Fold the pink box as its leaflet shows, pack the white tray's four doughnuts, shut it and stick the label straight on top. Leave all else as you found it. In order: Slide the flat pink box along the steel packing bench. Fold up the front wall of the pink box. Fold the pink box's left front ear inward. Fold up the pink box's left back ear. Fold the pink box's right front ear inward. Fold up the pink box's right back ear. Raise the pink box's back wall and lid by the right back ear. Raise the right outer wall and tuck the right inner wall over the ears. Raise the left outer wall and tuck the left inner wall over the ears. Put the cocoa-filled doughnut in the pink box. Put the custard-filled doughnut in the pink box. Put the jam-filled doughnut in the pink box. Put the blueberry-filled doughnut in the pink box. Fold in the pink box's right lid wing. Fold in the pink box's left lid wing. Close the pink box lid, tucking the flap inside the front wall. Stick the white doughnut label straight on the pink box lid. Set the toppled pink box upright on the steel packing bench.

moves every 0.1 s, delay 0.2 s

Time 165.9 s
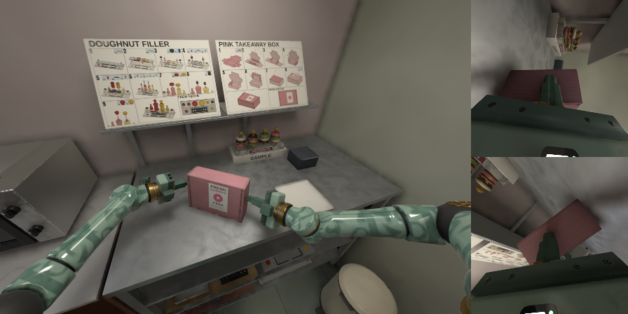C535 R511619348428532562483578440000e612572292 L452615366569533564534407511000e403589260 E482535

R495502506489492503500 L500504488488494503500
R494503506488492503500 L500504489488494502500
R493503505488491503500 L499505489488494501500
R493503505489492502500 L499505489489494501500
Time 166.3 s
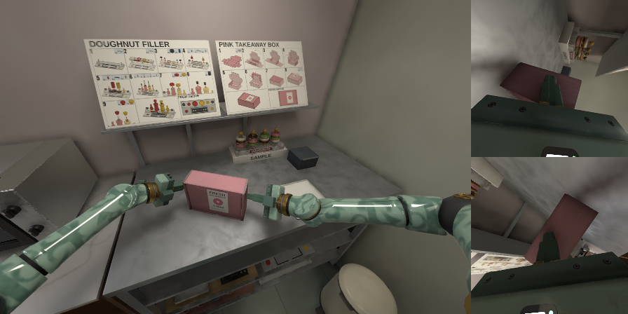C535 R510620350421538547487565425000e612568294 L450617362560546565536412530000e394582258 E482535

R494501503493495501500 L501502492493497501500
hold
L504500499499501500500
hold
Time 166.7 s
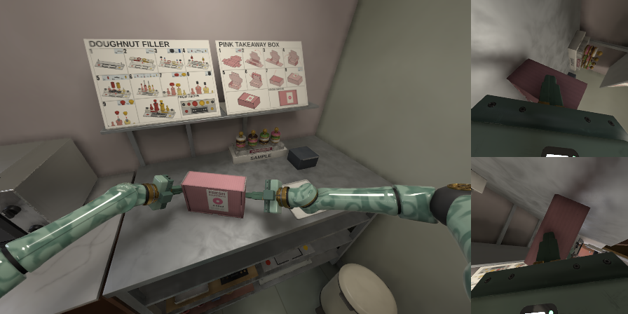C535 R509621351418541539491558419000e610566297 L449618360556553564535415539000e390577258 E482535

hold
R496499500500499501538 L504499499499500499500
R496499500499500501500 L505499499497498495500
R497500500499501501500 L505499498494495492538
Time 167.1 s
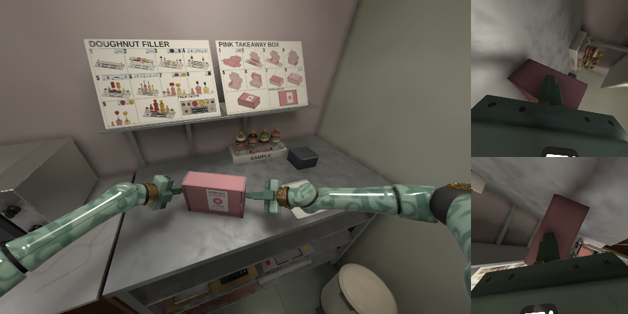C535 R509621351417541539491558419012e610566297 L449618360555553564535415540000e390577259 E482535

R496499499498501501500 L505499498492494491500
R496499499498500502500 L506499499492494490500
R495499499498500502500 L507500499492494490500
R496499500498501501500 L506500499492494491500
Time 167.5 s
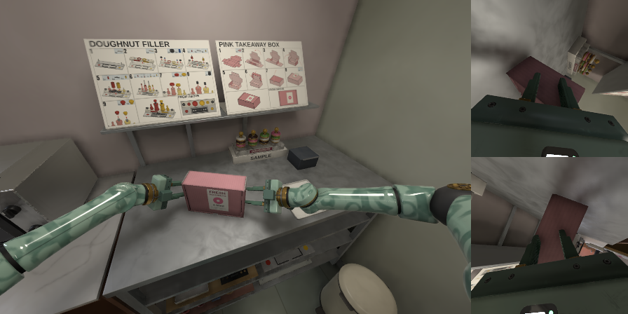C535 R509621351417541539489556418038e610566297 L448618360556553564519417552037e390577259 E482535

L505499499495497494500
R497499499499499501500 L504499497498499498500
R496496498494496502500 L503496490494498500500
R494493497489494502500 L502493483489495501500
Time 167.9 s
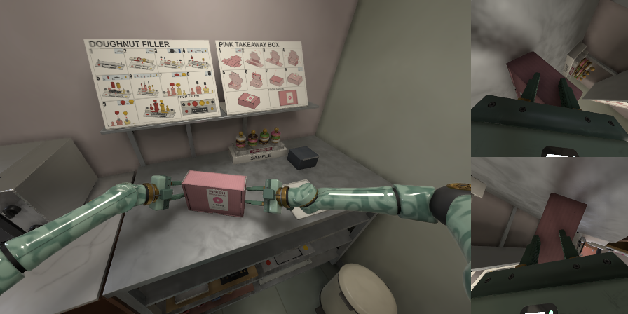C535 R509621351417541539488554417038e610566297 L449618360555553564508420559038e390576259 E482535

R493492496487492502500 L501492480486494501500
R492493496486491501500 L500493480485493500500
R491495497486492501500 L500495480486493499500
R490497497486492500500 L500497480486494499500
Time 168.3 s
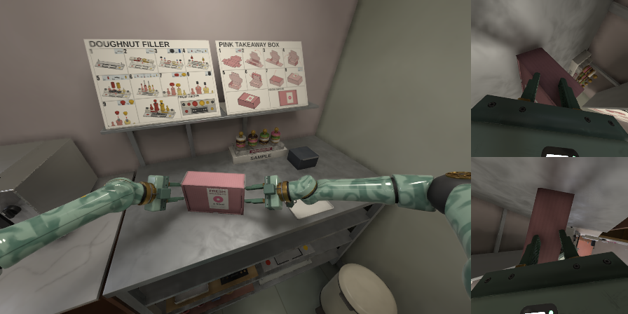C535 R508618350413545522496538407038e608559302 L447615352548565559503432573038e385567258 E482535

R490498496486491500500 L499498481486494499500
R489498496486491500500 L499499481485494499500
R488500496486491499500 L498500482486494499500
R487500496486491498500 L498500482486494498500
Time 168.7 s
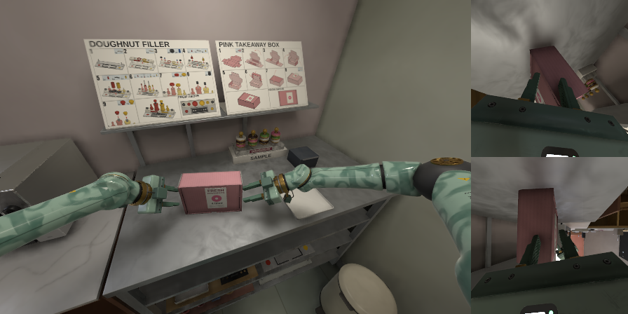C535 R505618349412547503506517402038e602556307 L445615344542576549493449585038e382561257 E482535

R486501496486491498500 L496501482486494497500
R485501496487491498500 L495501482486494497500
R485504495487491498500 L495503481486494497500
R485506495486491497500 L494506481486493497500
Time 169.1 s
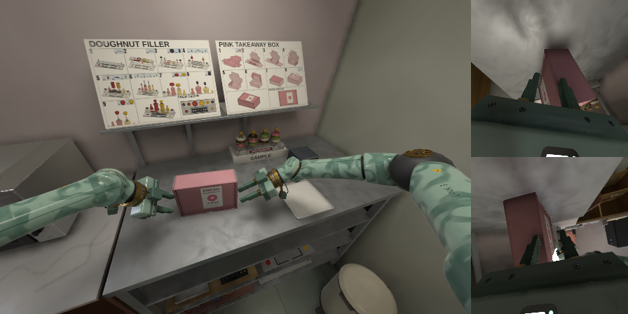C535 R501618348414548482518497402038e592555314 L442615337540584538481467593038e380557256 E482535

R484508495486491497500 L492510480485493496500
R484507496487492497500 L492510482486494496500
R490504496492495498500 L495507489491497497500
R497501498
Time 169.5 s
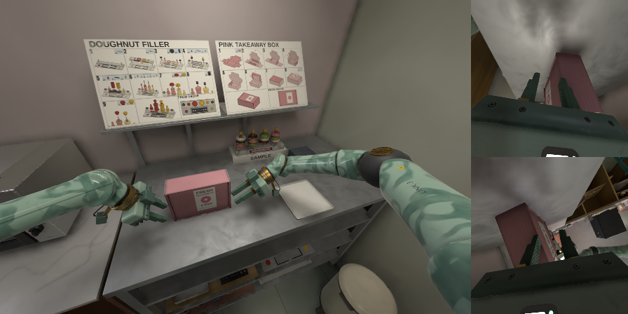C535 R495621347420546463529476407038e578558319 L438618329541588525470487594038e379556254 E482535

hold
hold
R503500501508501500500 L495500498508500503500
R507500502516503501500 L490500497516500505500
